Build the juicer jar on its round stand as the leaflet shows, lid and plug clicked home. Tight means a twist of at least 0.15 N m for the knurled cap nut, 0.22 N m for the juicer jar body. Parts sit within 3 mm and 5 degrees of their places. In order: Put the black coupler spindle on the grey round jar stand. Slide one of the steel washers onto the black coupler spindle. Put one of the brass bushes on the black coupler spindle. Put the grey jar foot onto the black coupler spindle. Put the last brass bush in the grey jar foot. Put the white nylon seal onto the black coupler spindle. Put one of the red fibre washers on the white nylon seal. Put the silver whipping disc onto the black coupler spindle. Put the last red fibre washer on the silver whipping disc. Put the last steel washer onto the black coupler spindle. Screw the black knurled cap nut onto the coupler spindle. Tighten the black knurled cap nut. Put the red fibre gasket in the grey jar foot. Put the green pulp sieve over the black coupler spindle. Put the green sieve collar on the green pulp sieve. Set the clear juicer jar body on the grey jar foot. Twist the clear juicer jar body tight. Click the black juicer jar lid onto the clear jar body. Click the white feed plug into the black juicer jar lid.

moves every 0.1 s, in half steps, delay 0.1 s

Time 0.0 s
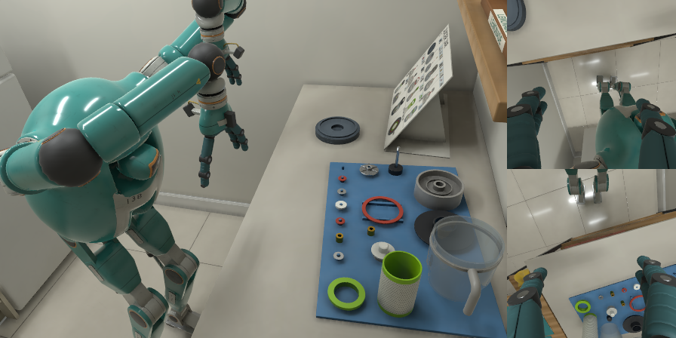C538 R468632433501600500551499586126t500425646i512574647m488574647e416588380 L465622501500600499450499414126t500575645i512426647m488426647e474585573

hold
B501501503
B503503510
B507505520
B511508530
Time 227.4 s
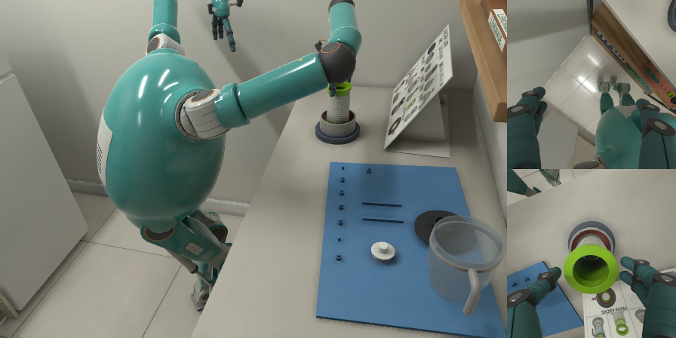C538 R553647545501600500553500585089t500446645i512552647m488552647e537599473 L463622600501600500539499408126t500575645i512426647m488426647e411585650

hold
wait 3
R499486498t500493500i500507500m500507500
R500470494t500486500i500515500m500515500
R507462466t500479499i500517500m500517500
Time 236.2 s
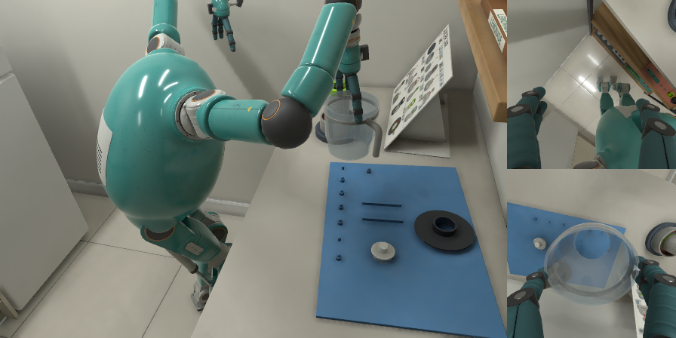C538 R545619467512599500494500600120t500431646i512567647m488567647e504597408 L463622600501600500539499408126t500575645i512426647m488426647e411585650

R490472605500478500500e563474571
R494472606500478500500e561476578
R499476606500480500500e552472582
R502476605502480499500e536462579
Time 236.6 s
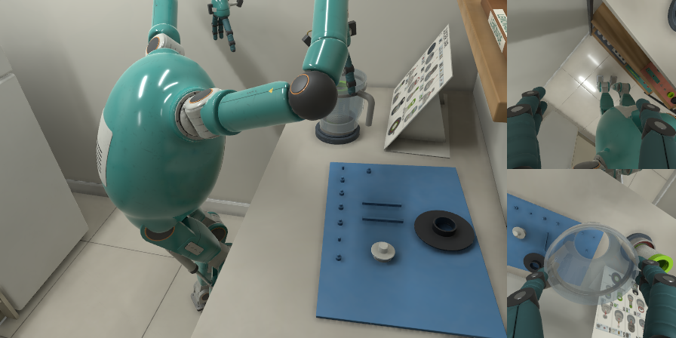C538 R543613490512599502477500597120t500431646i512567647m488567647e518592423 L463622600501600500539499408126t500575645i512426647m488426647e411585650

R505476606502478499500e526456582
R509478605502478499500e519454585
R513480605500478500500e516462590
R520482605500478500500e513468593
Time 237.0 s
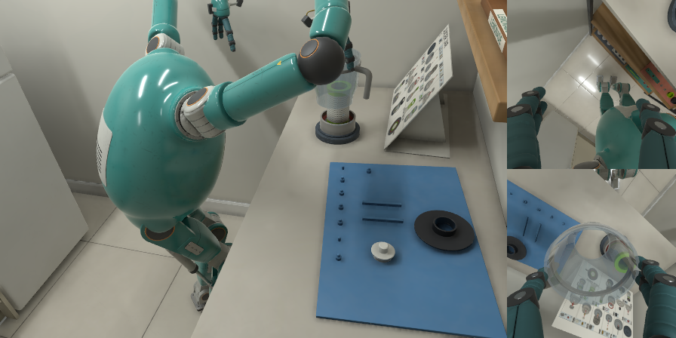C538 R545608517511599504460500592120t500431646i512567647m488567647e525581447 L463622600501600500539499408126t500575645i512426647m488426647e411585650

R523486604502480499500e505468594
R529490602501482497500
R531498595501484497500
R525512574502490499500
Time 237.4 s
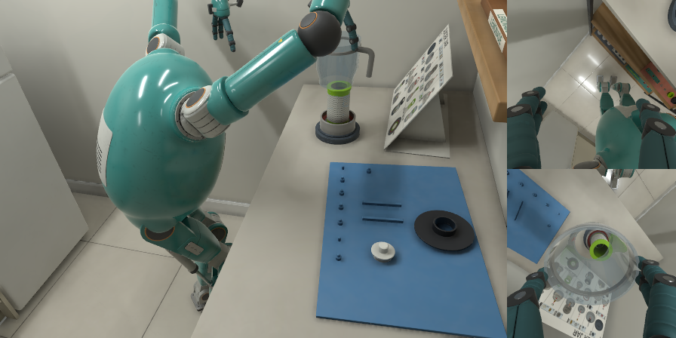C538 R550606536510599506449500586120t500431646i512567647m488567647e526577464 L463622600501600500539499408126t500575645i512426647m488426647e411585650

R517526543
R510524516
R503514503
R500506500
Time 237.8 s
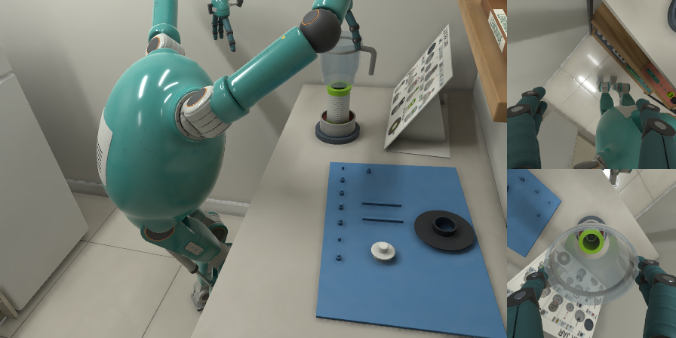C538 R553610545510599506446500584120t500431646i512567647m488567647e528579474 L463622600501600500539499408126t500575645i512426647m488426647e411585650

R500504500
hold
Ri500469503m500469503
hold
hold
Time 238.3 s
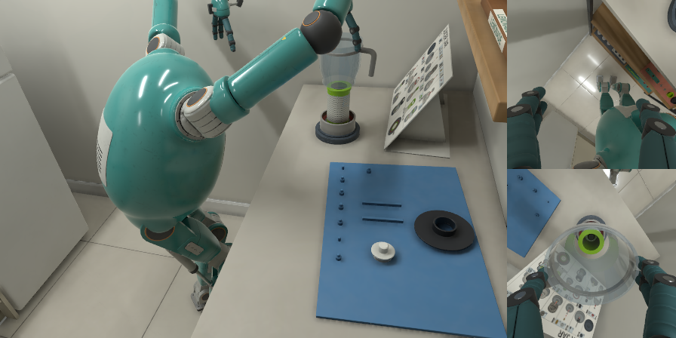C538 R553611545510599507446500584120t500430646i512567647m488567647e528580473 L463622600501600500539499408126t500575645i512426647m488426647e411585650

R497514499499500498500
R497532499497500499500
R497554499499500496500e509516482
R495572498502500495500e511520471
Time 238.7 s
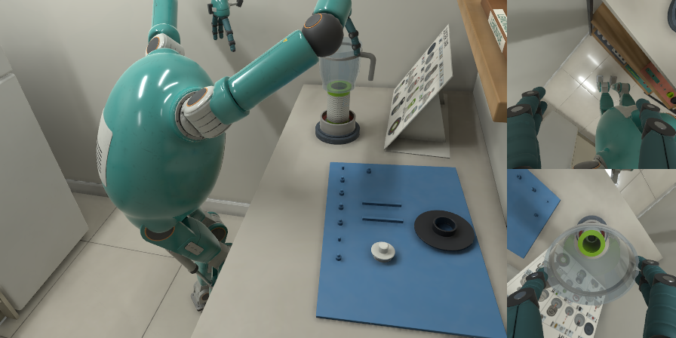C538 R553618545512599506446501584120t500430646i512567647m488567647e530582471 L463622600501600500539499408126t500575645i512426647m488426647e411585650

R492578494504500492500e513526464
R491574493506500492500e511524464
R490564495506498492500
R492552494506500492500
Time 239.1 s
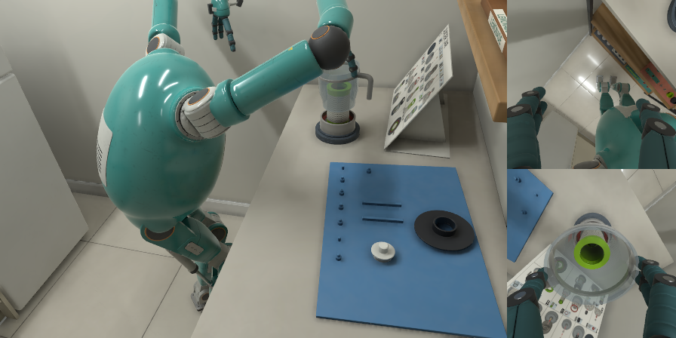C538 R551633544517598509446501584120t500430646i512567647m488567647e532586466 L463622600501600500539499408126t500575645i512426647m488426647e411585650

R494536496504500494500
R495524498503500497500
R497516499
R500512500
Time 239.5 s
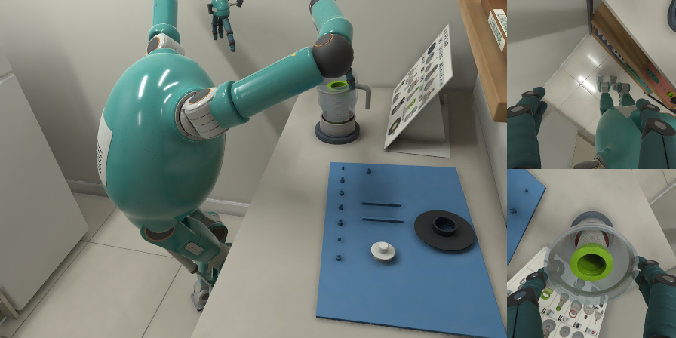C538 R550641543521597512446501584120t500430646i512567647m488567647e533590461 L463622600501600500539499408126t500575645i512426647m488426647e411585650

R500508500
R500506500
R497502497
R494502496
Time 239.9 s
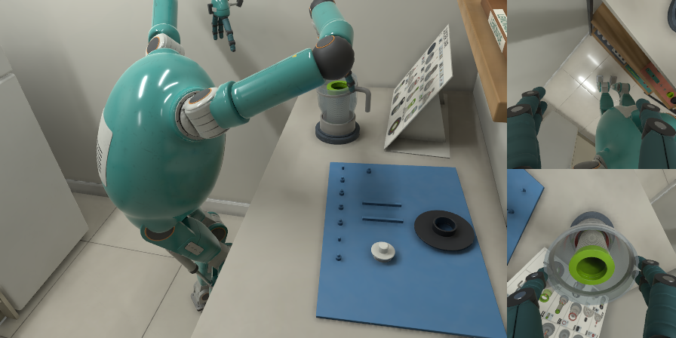C538 R550642543520597512446501584120t500430646i512567647m488567647e533590461 L463622600501600500539499408126t500575645i512426647m488426647e411585650

R492502496
R492502496
R503502501497500503500
R511502507493500509500
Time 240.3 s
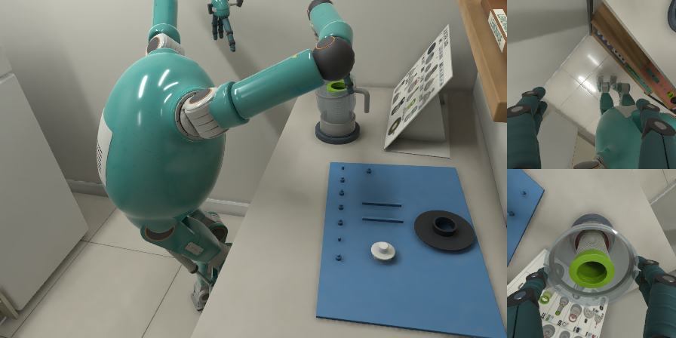C538 R549643542520597512446501584120t500430646i512567647m488567647e533591460 L463622600501600500539499408126t500575645i512426647m488426647e411585650

R519502512490500514500
R521502512490500514500
R513502508494500508500
hold
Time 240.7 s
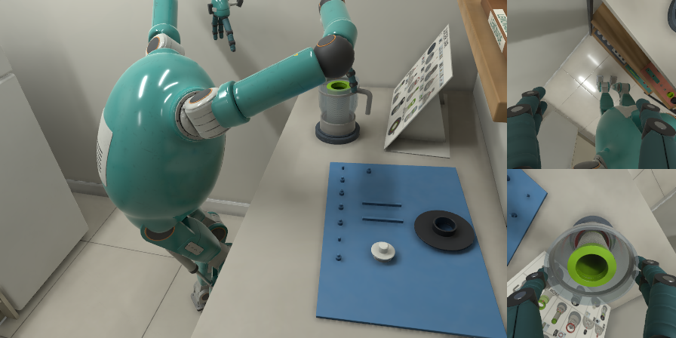C538 R553644545511599505446501584120t500430646i512567647m488567647e535592467 L463622600501600500539499408126t500575645i512426647m488426647e411585650

R500500500
hold
hold
hold
R500502500
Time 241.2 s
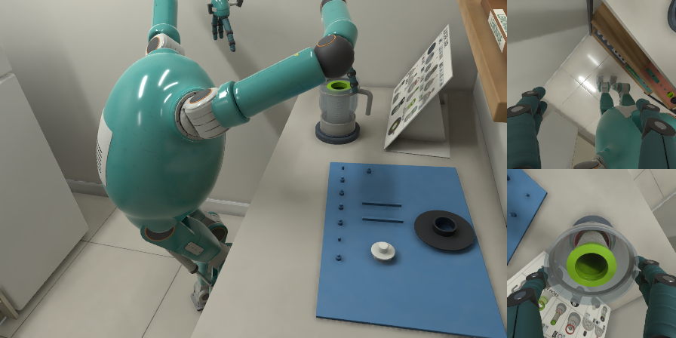C538 R553644545511599505446501584120t500430646i512567647m488567647e535592468 L463622600501600500539499408126t500575645i512426647m488426647e411585650

R498506501500502500500
R499506503500516500500e498494505
R501504502500530500500
R501504502498536501500
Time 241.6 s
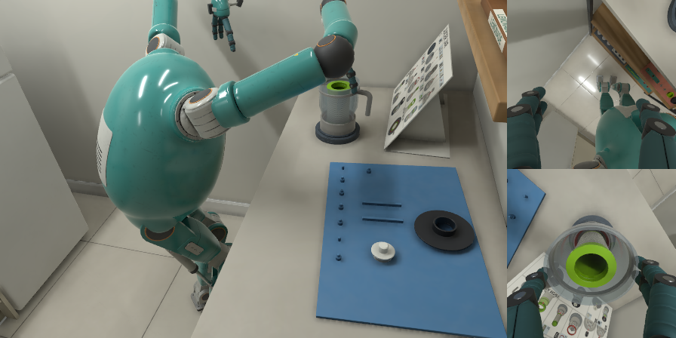C538 R553644545511599505453501588120t500430646i512567647m488567647e534592468 L463622600501600500539499408126t500575645i512426647m488426647e411585650

R501504502498538501500
R500504500500540500500
R500504500499540498500
R500504500497538499500e496490512
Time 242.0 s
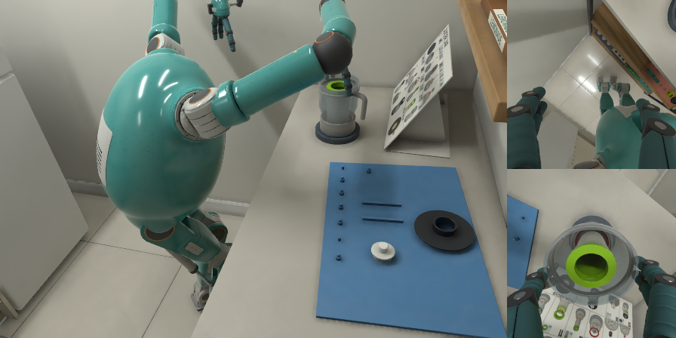C538 R553644545511599502476501597120t500430646i512567647m488567647e534591470 L463622600501600500539499408126t500575645i512426647m488426647e411585650

R500504500500538500500
R500504500500540500500t500535504m500469504
R500504500498538501500
R502504499498538501500
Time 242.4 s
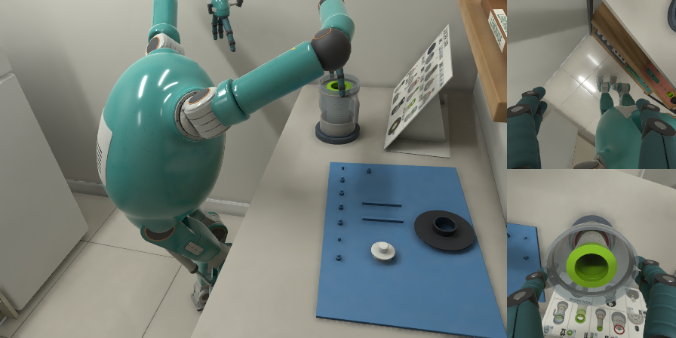C538 R553645545512599498509501600120t500430646i512567647m488567647e534589473 L463622600501600500539499408126t500575645i512426647m488426647e411585650

R502504499499538498500
R500504500497538499500e496492512
R502504499498540501500
R502504499500540500500
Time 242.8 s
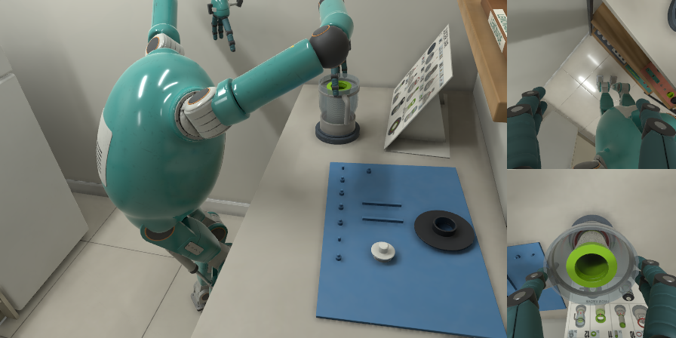C538 R553645545511599495533501594120t500430646i512567647m488567647e533588474 L463622600501600500539499408126t500575645i512426647m488426647e411585650

R502504499498538501500
R502504499498538501500
R502504499500538500500e496494508
R502504499498538501500
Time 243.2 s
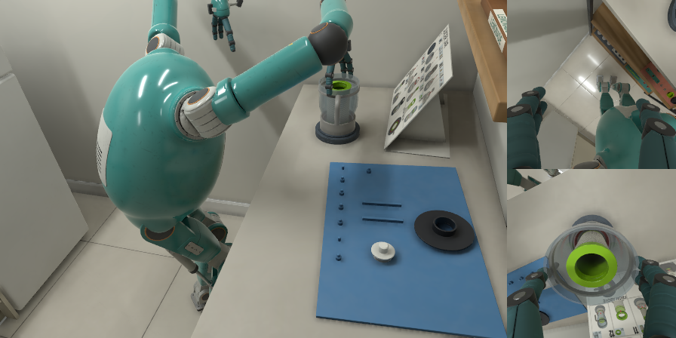C538 R553645545509599492562501579120t500430646i512567647m488567647e532587476 L463622600501600500539499408126t500575645i512426647m488426647e411585650

R502504499498538501500
R502504499500538500500
R502504499498540501500
R502504499498540501500
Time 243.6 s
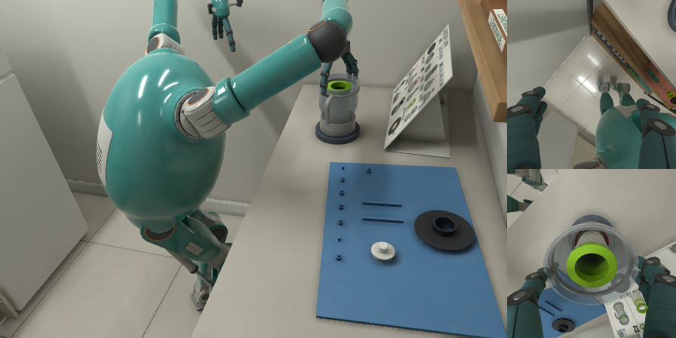C538 R553645545506599490582501558120t500430646i512567647m488567647e532587478 L463622600501600500539499408126t500575645i512426647m488426647e411585650

R502504499500538500500e497494510
R502504499500538500500
R502504499498538501500
R502504499498538501500
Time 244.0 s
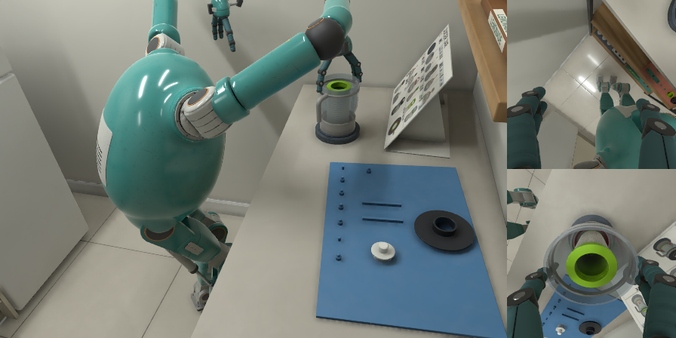C538 R553645545503599489595501532120t500430646i512567647m488567647e531586480 L463622600501600500539499408126t500575645i512426647m488426647e411585650

R502504499500536500500
R501504497500522500500
hold
R500504500498502501500
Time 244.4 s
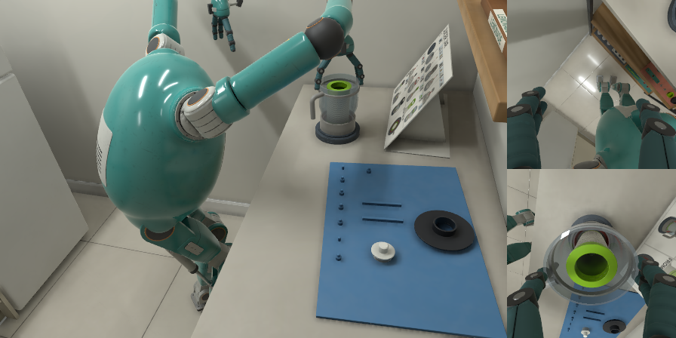C538 R553645545501599489599501512120t500430646i512567647m488567647e531586480 L463622600501600500539499408126t500575645i512426647m488426647e411585650

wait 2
R499502498t500527504i500477503m500477503
Rt500509502i500492502m500492502
R500500500t500499500i500501500m500501500
R500500500501500502500t500498500i500502500m500502500
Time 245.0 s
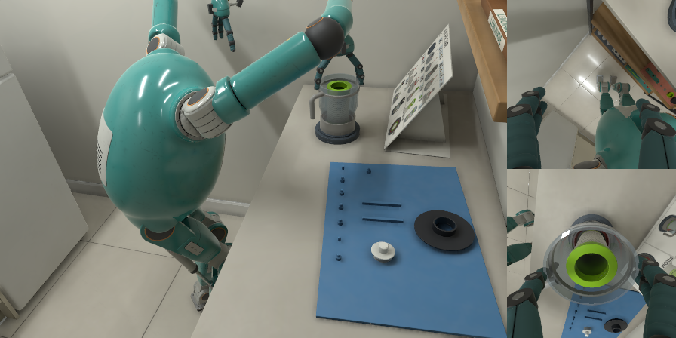C538 R553645545501599488599501511123t500428645i512568647m488568647e531586480 L463622600501600500539499408126t500575645i512426647m488426647e411585650

R499494498506500500500t500497500i500503500m500503500
R499488498511500501500t500497500i500503501m500503501
R499482496515500501500t500493497i500508498m500508498
R499482498517492500500t500495498
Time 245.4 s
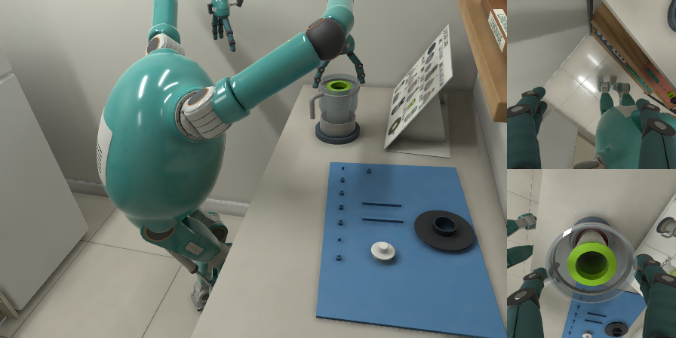C538 R553643545500600493599501512126t500424645i512572647m488573647e531586478 L463622600501600500539499408126t500575645i512426647m488426647e411585650

R501488497511454501500e500498475
R500496500503414501500e504508492
R500500500501396502500m500501499
R500502500501392502500e509516501
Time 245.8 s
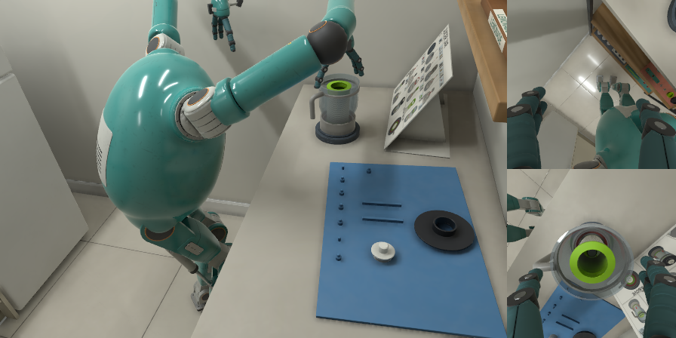C538 R553641545500600500585500553126t500420643i512578645m488578645e532586473 L463622600501600500539499408126t500575645i512426647m488426647e411585650

R502500499501392502500
R500500500500394500500
R500502500500394500500e506514500
R500500500500392500500
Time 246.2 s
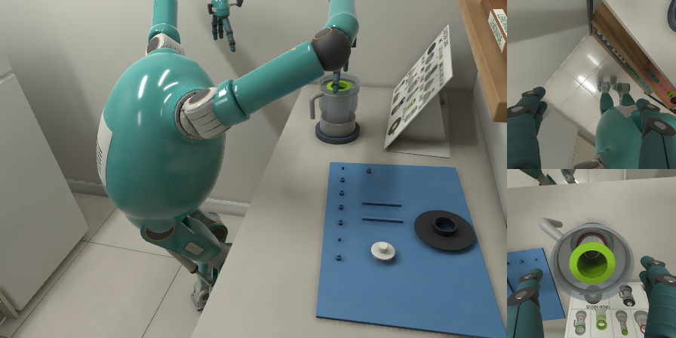C538 R553641545500600500510500599126t500420643i512578645m488578644e534591472 L463622600501600500539499408126t500575645i512426647m488426647e411585650

R500500500501392502500
R502502499500392500500e507516502
R503500501500392500500
R501500502500392500500e503508501
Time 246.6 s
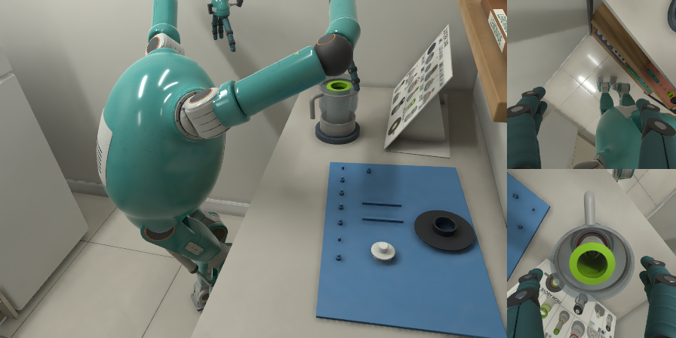C538 R553641545500600500434500575126t500420643i512578645m488578644e536594473 L463622600501600500539499408126t500575645i512426647m488426647e411584650

R498500501500394500500
R498498501500392500500
R500502500498392501500e504512505
R500502500498392501500
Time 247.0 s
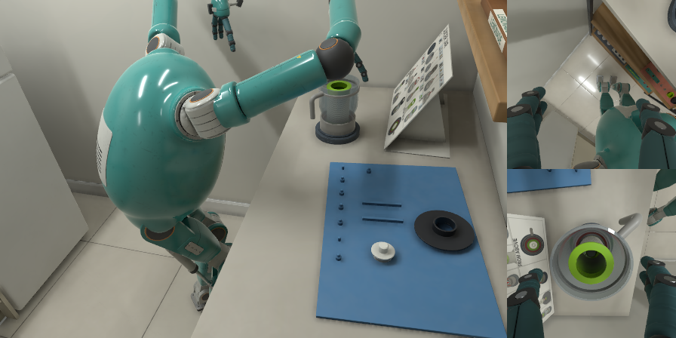C538 R553641545500600500401500514126t500420643i512578645m488578644e536596473 L463622600501600500539499408126t500575645i512426647m488426647e411585650

R501500502501392502500
R500500500501392502500e503508503
R500500500500392500500
R500500500500400500500
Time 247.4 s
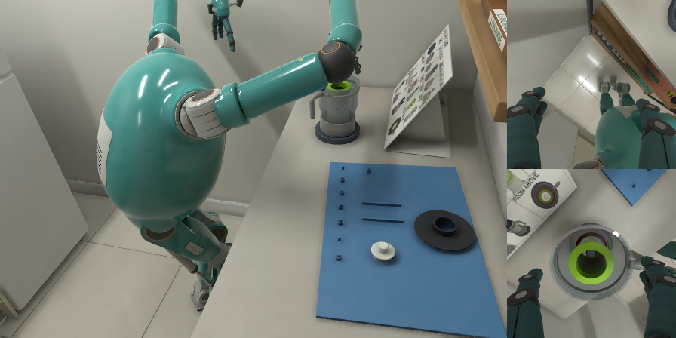C538 R553641545500600500429500429126t500420643i512578645m488578644e537599474 L463622600501600500539499408126t500575645i512426647m488426647e411584650

R500508500501438502500
R500512500
R500516500
R500518500
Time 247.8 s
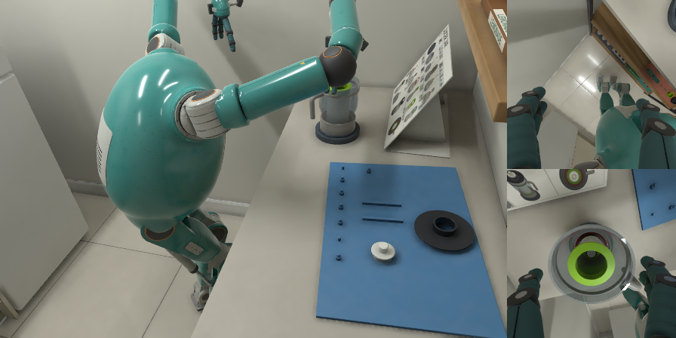C538 R553643545500600500451500413126t500420643i512578645m488578644e538602473 L463622600501600500539499408126t500575645i512426647m488426647e411584650

R500512500
hold
hold
Rt500508502i500495502m500497502
Rm500496502
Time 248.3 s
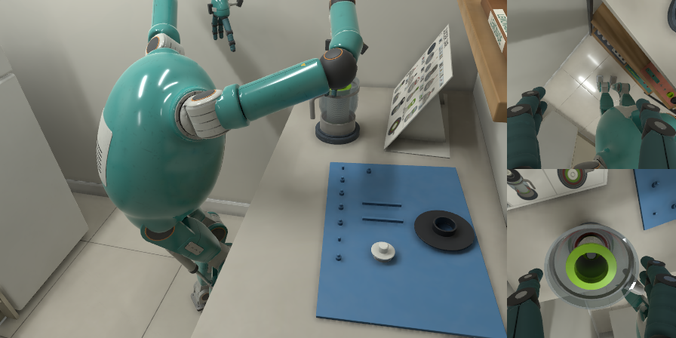C538 R553645545500600500451500413126t500420643i512578645m488578644e538602473 L463622600501600500539499408126t500575645i512426647m488426647e411584650

Rm500496502
Rt500501500i500494500m500495501
Ri500494500
Rt500504500i500495500m500494500
Rt500505500i500501500m500495500
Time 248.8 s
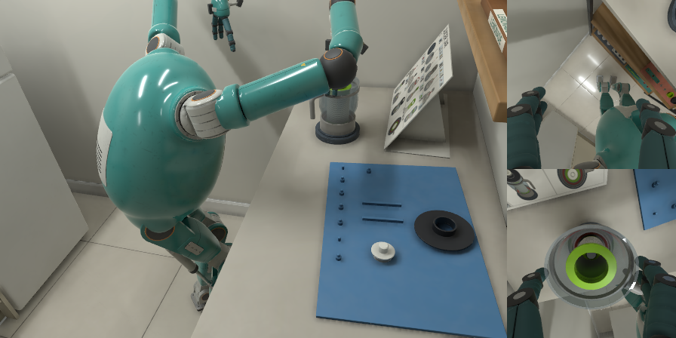C538 R553645545500600500451500413126t500427645i512570646m488572646e538602473 L463622600501600500539499408126t500575645i512426647m488426647e411584650

Rt500500501m500497500
Rt500512504i500487503m500490503
Rt500527505i500476504m500479505
Rt500539504i500469504m500470505
R500502500
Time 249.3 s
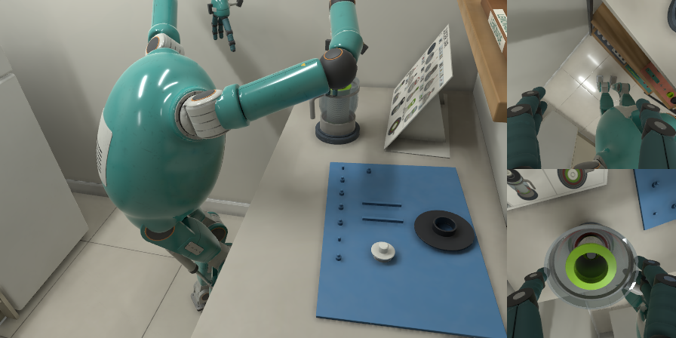C538 R553645545500600500451500413120t500431646i512568647m488568647e538602473 L463622600501600500539499408126t500575645i512426647m488426647e411584650

R500506500500506500500t500538503i500469503m500470504
R500506500499542498500e498490501
R500506500497582499500
R500506500498602501500
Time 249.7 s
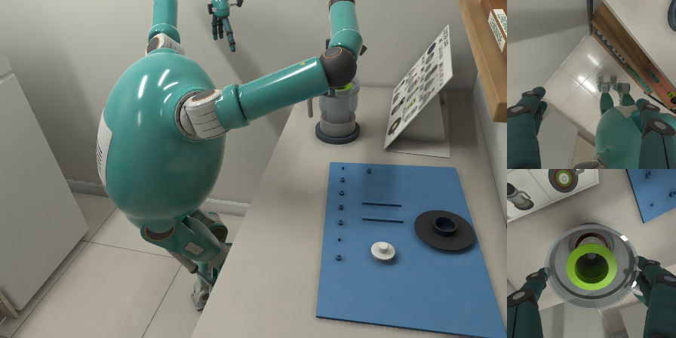C538 R553645545500600500433500426119t500431646i512568646m488568647e538601473 L463622600501600500539499408126t500575645i512426647m488426647e411585650

R500506500500606500500e497490499
R500506500499606498500
R500506500500606500500
R500506500500604500500e497488497
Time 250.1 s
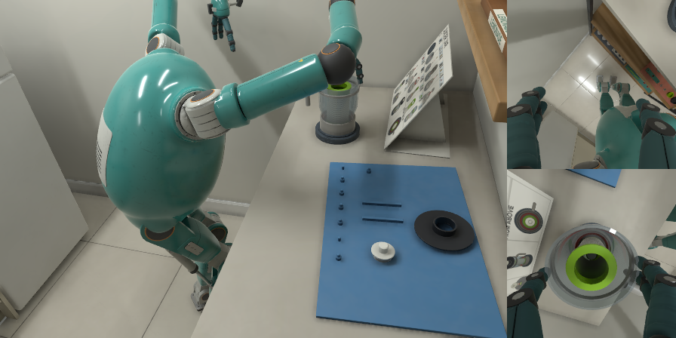C538 R553645545500600500400500496119t500431646i512568646m488568647e537599473 L463622600501600500539499408126t500575645i512426647m488426647e411585650

R500506500497604499500
R500506500497604499500
R500506500499604498500
R500506500499606498500e493488498
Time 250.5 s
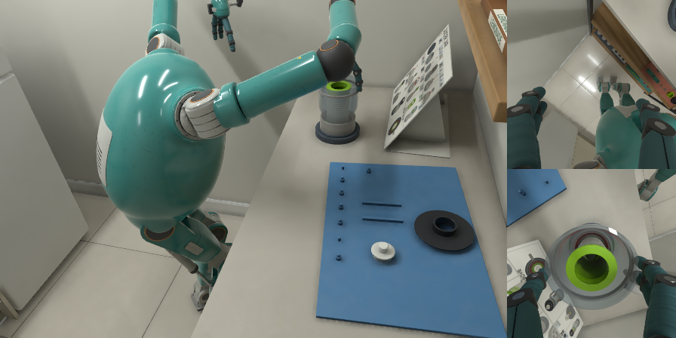C538 R553645545500600500426500567119t500432646i512568646m488568647e537597472 L463622600501600500539499408126t500575645i512426647m488426647e411585650

R500506500497606499500
R500506500498604501500e494484500
R500506500498604501500
R500508500497606499500
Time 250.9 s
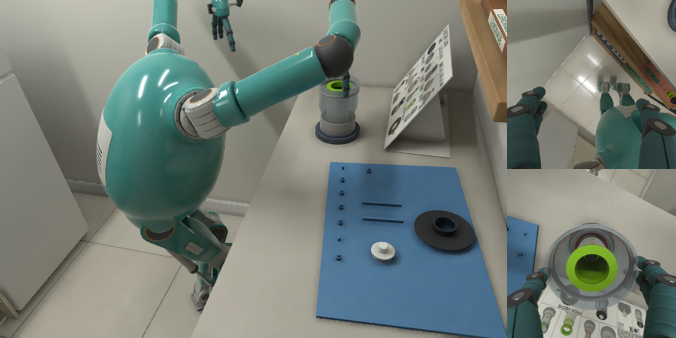C538 R553645545500600501496499600119t500431646i512568646m488568647e535594472 L463622600501600500539499408126t500575645i512426647m488426647e411585650

R502510499497604499500e495488504
R502512499498606501500e496488506
R502512499498606501500e495488504
R502514499498604501500e494488502
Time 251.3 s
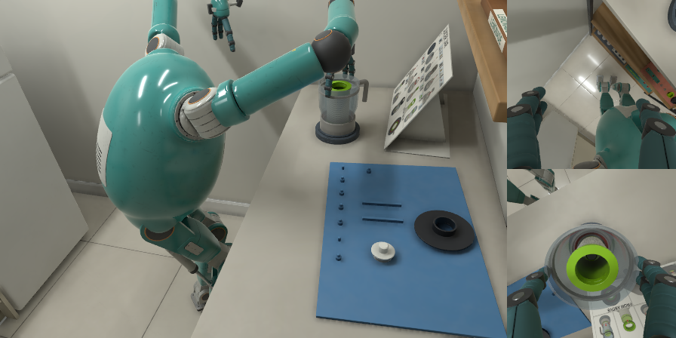C538 R553645545501600501569499573119t500431646i512568646m488568647e534591472 L463622600501600500539499408126t500575645i512426647m488426647e411585650

R501514497498604501500e494488502
R502514499499604503500e495490504
R502514499499604503500e495490504
R501514497498606501500t500536503m500468504e495490504
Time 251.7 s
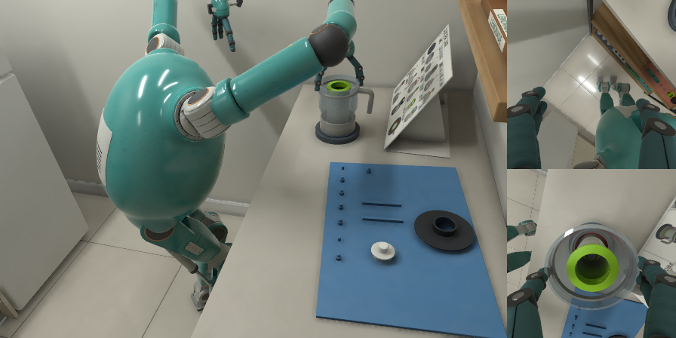C538 R553646545501600501600499494119t500432646i512568646m488568647e532587473 L463622600501600500539499408126t500575645i512426647m488426647e411585650

R501514497498606501500e492486503
R501514497499606503500e494488506
R500514500499606503500e492486507
R500514500498606501500
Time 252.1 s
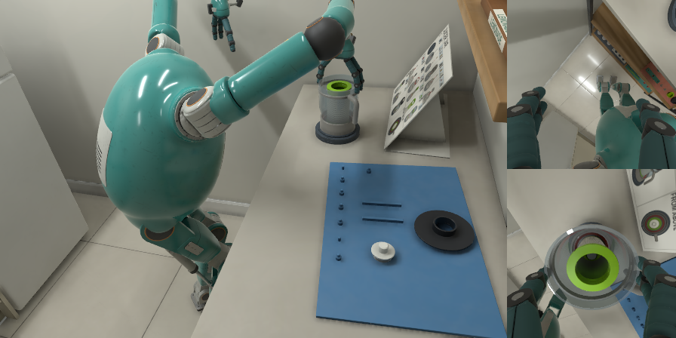C538 R553646545501600500572500431119t500431646i512568646m488568647e531584473 L463622600501600500539499408126t500575645i512426647m488426647e411585650

R499514498500598500500
R501514497501562502500
hold
hold
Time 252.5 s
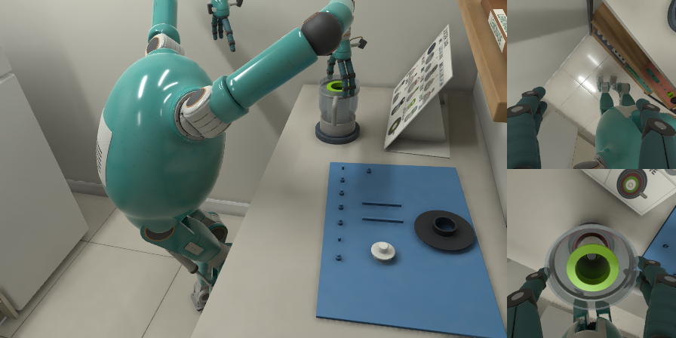C538 R553646545500600500524500403119t500431646i512568646m488568647e529581474 L463622600501600500539499408126t500575645i512426647m488426647e411585650

R500514500500502500500
hold
hold
R499508498t500527504i500476504m500476504
R499502498t500509502i500492502m500492502
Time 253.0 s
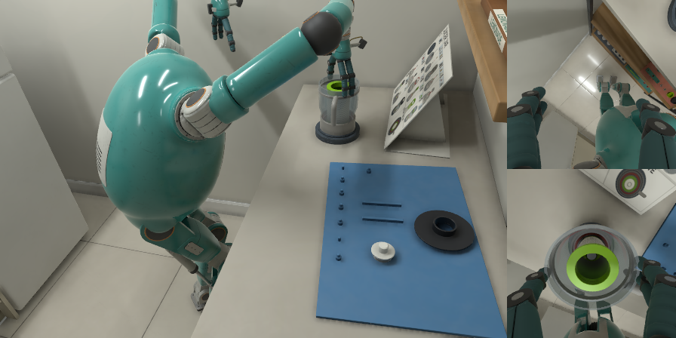C538 R553646545501600500524500403119t500431646i512568646m488568647e529581474 L463622600501600500539499408126t500575645i512426647m488426647e411585650

R500502500t500499500i500501500m500501500
Rt500498500i500502500m500502500
Rt500498500i500503500m500503500
Rt500497501i500503501m500503501
Rt500490496i500510496m500510496
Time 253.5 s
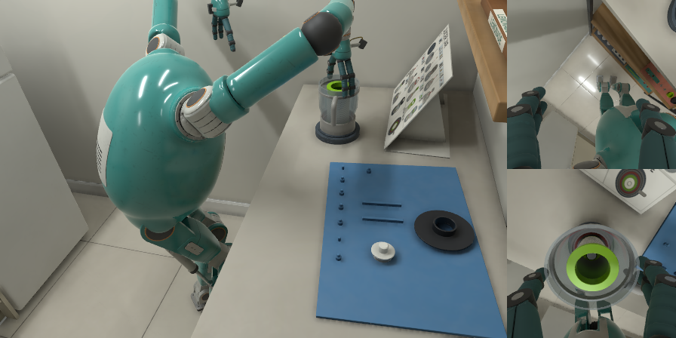C538 R553646545500600500524500403126t500427645i512572646m488572646e529581474 L463622600501600500539499408126t500575645i512426647m488426647e411585650

Ri500508497m500507497
Rt500494497m500505497
Rt500498499
R500500500
Rt500502501i500499500
